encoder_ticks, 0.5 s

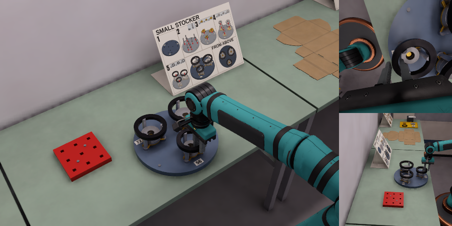R joints -23 -23 126 0 78 92, 384 139 908, 0 0 -100, 93 36 0, 23. Camera -428 429 1899, 70 -16 -69, -24 -97 -2
1784,1782,3476,2048,2935,3098,23

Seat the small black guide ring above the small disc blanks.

1745,1781,3352,2049,3060,3137,23
